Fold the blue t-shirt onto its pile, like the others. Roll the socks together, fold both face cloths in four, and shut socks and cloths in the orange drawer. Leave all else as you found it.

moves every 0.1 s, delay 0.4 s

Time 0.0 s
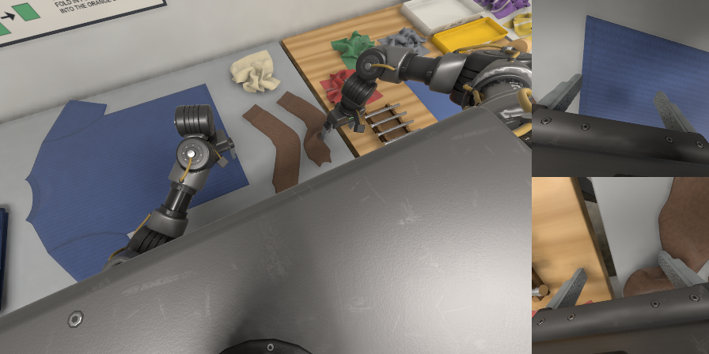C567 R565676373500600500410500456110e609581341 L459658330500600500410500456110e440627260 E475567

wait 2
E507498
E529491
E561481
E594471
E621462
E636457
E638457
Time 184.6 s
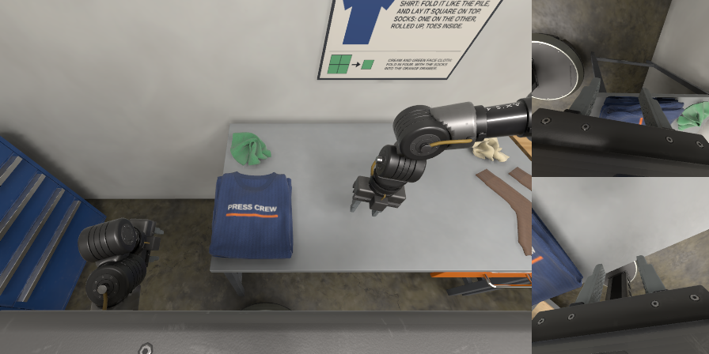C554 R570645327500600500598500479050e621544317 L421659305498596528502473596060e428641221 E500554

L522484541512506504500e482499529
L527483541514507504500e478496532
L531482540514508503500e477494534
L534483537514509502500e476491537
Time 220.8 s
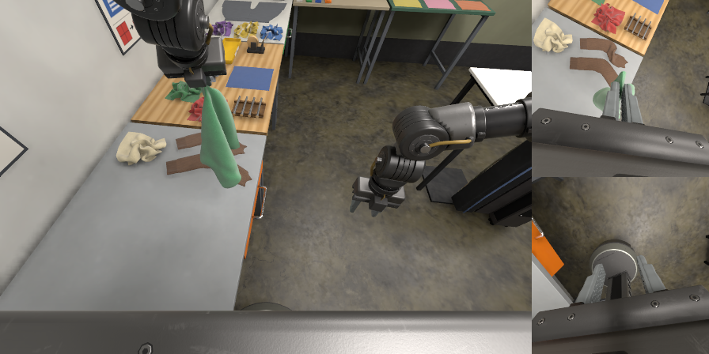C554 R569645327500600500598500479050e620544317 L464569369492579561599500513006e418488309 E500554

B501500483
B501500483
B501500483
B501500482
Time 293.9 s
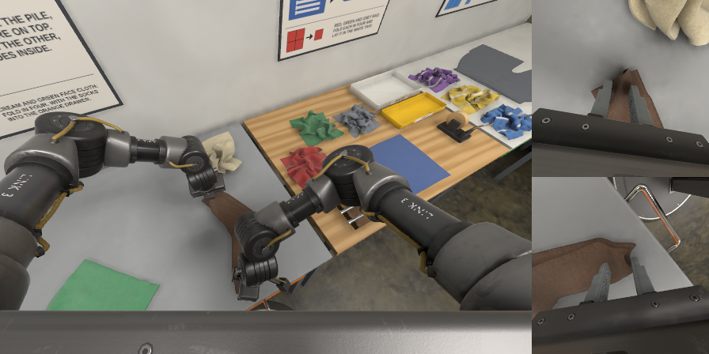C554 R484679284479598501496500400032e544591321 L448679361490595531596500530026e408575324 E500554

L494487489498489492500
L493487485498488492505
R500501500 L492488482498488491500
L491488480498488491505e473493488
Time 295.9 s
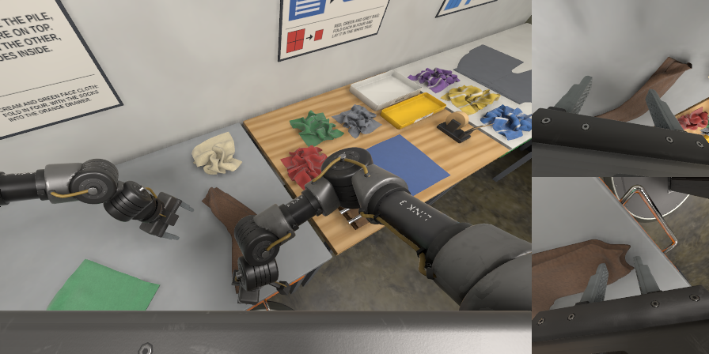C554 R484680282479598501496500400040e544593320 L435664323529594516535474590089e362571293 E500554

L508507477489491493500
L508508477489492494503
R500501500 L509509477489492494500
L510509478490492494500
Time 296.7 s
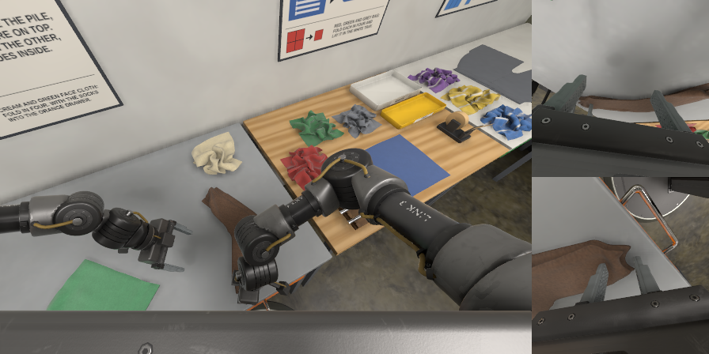C554 R484680282479598501496500400040e544593320 L440670303548588503502496600099e356576281 E500554

hold
hold
R500500500504500500500
R500500501508500499500
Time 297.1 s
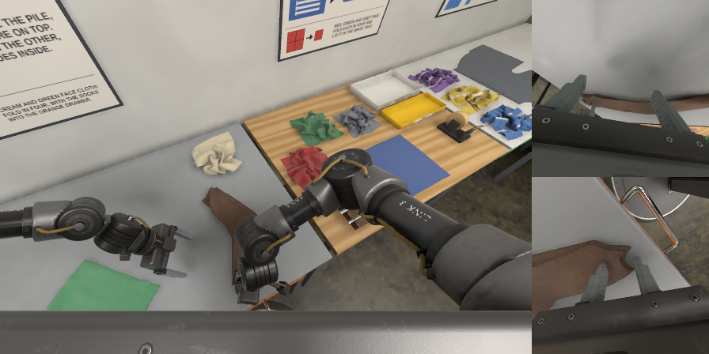C554 R484680282479598501496500400040e544593319 L441671300550586501499500600099e357578280 E500554

R500501501510500499500
R500501502509500500500
R500500501505500500500
hold
R500500500501500500500
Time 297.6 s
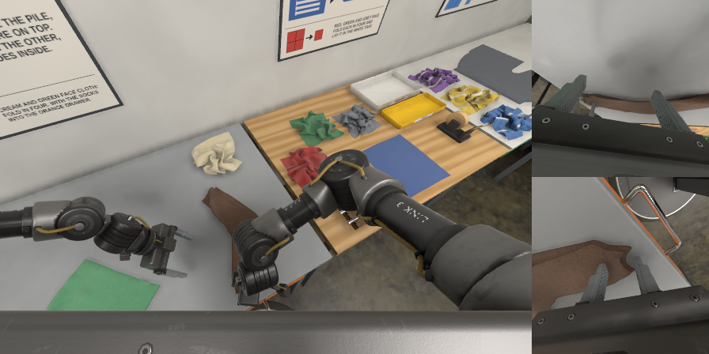C554 R484680282480598506496506400040e541593319 L441671300550586501499500600099e356578280 E500554

hold
hold
hold
hold
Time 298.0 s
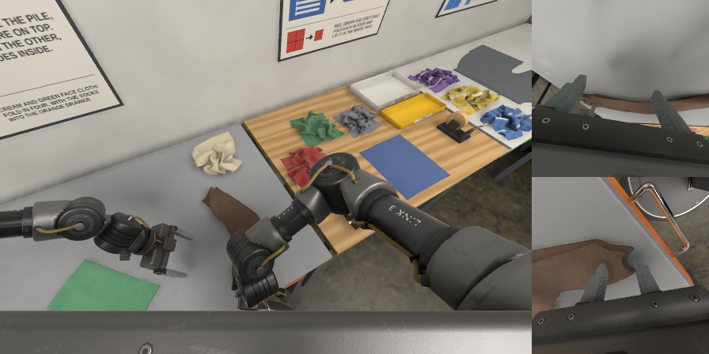C554 R484681283480597514496514401040e538594317 L441671301550586501499500600099e357578280 E500554

R501500500
hold
R501500500
hold
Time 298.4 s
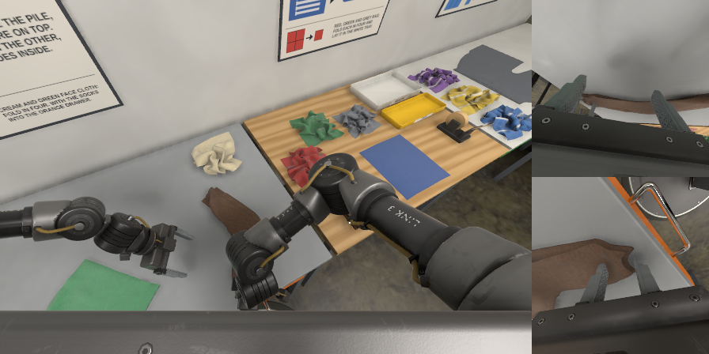C554 R484681283480597515496515401040e537594317 L441671301550586501499500600099e357578280 E500554

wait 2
R500501500
R500502500
R500502500
R500502500
hold
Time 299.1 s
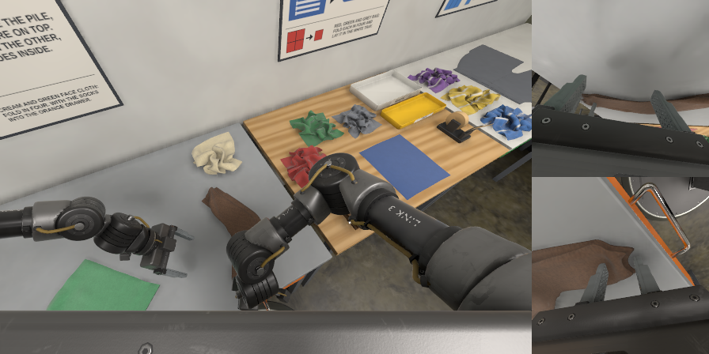C554 R484681283480597515496515401040e537594317 L441671300550586501499500600099e357578280 E500554

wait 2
R500502501500500500494
R500502502
R500502503501500500489
R500501505
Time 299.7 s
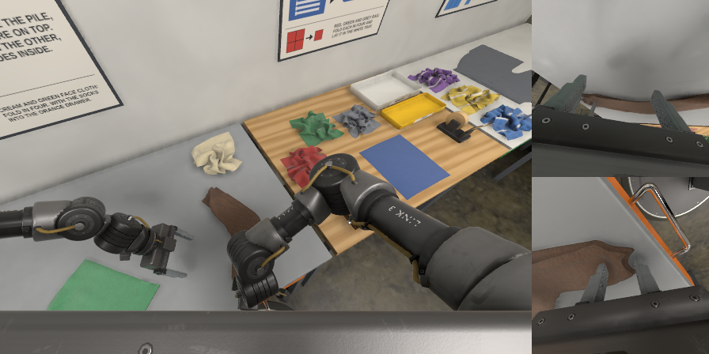C554 R484681283480597515496514401040e538594317 L441671301550586501499500600099e357578280 E500554

R500501506501500500493
R500501505
R501501504500500500495
R501501504
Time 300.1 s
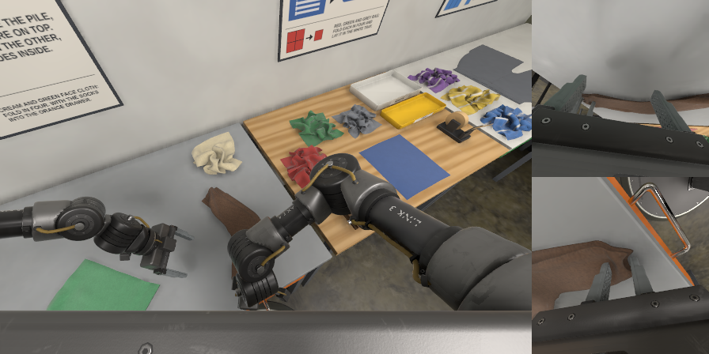C554 R484681283480597514496514401030e538594317 L441671301550586501499500600099e357578280 E500554

R500501504500501500494
R500501504
R501501504500500500494
R501501504500500500494
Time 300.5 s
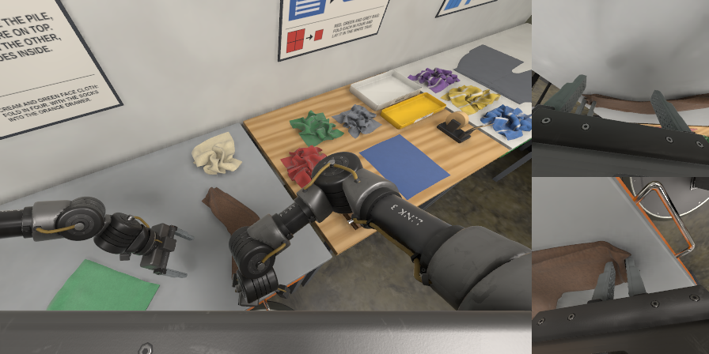C554 R484682285480597514496514401018e539594318 L441671301550586501499500600099e357578280 E500554

R501502503
hold
hold
hold
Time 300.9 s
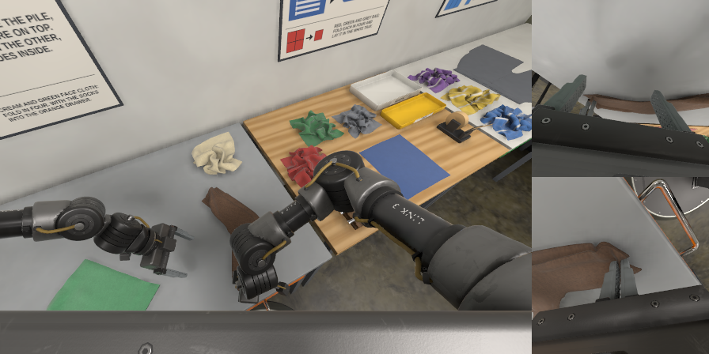C554 R484682287480597515495514401004e540594318 L441671301550586501499500600099e357578280 E500554

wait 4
R500496501497499499500
R501491501494499499500
R500490501493500499495
R500490502493500499500
R500490503491499500500
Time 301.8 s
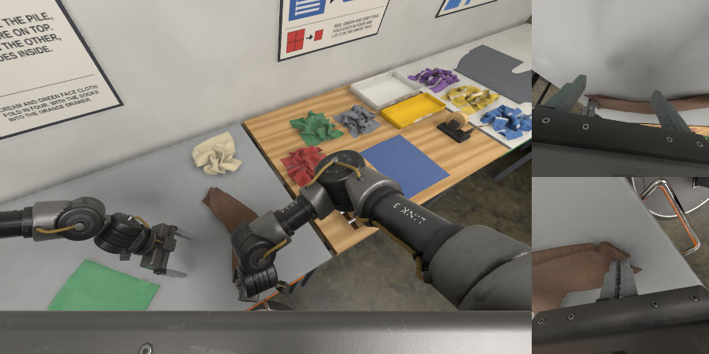C554 R484682287480597515495514401004e540593319 L441671301550586501499500600099e357578280 E500554

R500490504490499500500
R500491505489499499500
R500493506489499499500
R500495508489499499500
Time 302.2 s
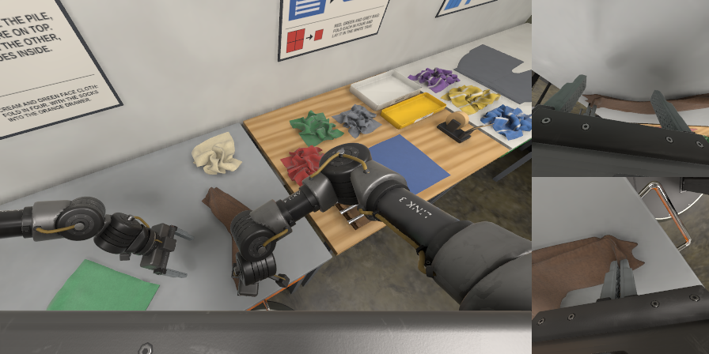C554 R484678288482598505496505400003e543590321 L441671300550586501499500600099e357578280 E500554

R500496508489499499500
R501498508489499499500
R501500509488499498500
R501500511487499498500
